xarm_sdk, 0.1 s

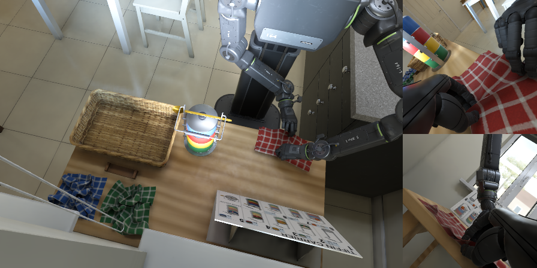R 261 143 8, 65 18 -74, 71 21 67, 0, tips 14 35 102, 19 48 104, 5 48 104, -9 36 47, -18 35 43. L 367 123 13, 0 -3 -100, 14 99 -3, 2, tips 13 -34 103, 20 -49 104, 5 -50 104, -8 -36 47, -18 -35 43. Base. Camera 842 -171 1069, -42 -5 -91, -22 97 4
right.set_servo_cartesian([261.0, 143.0, 8.5, 137.9, 0.2, 106.0])
right.set_gripper_position(2)
right.move_thumb(13.5, 34.9, 102.4)
right.move_index(19.3, 47.9, 104.5)
right.move_middle(5.3, 47.6, 104.0)
right.move_ring(-8.9, 36.1, 46.9)
right.move_little(-18.2, 35.3, 42.9)
left.set_servo_cartesian([367.3, 123.2, 13.0, -178.5, 0.0, 171.9])
left.set_gripper_position(25)
left.move_thumb(13.5, -34.1, 102.6)
left.move_index(19.5, -48.6, 104.4)
left.move_middle(5.5, -49.6, 103.9)
left.move_ring(-8.4, -36.1, 47.2)
left.move_little(-18.3, -35.0, 42.8)
base.move(0.0, 0.0, 0.0)

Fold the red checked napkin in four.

right.set_servo_cartesian([263.1, 140.5, 22.0, 137.5, -0.1, 106.5])
right.set_gripper_position(1)
right.move_thumb(13.6, 37.9, 101.5)
right.move_index(18.9, 45.4, 103.6)
right.move_middle(5.2, 46.8, 103.2)
right.move_ring(-9.1, 36.3, 46.5)
right.move_little(-17.6, 35.2, 42.9)
left.set_servo_cartesian([368.9, 123.4, 18.3, -178.5, 0.0, 171.9])
left.set_gripper_position(0)
left.move_thumb(13.3, -38.0, 101.4)
left.move_index(19.2, -46.2, 103.7)
left.move_middle(5.3, -47.2, 103.1)
left.move_ring(-8.6, -36.3, 47.0)
left.move_little(-17.9, -35.2, 43.0)
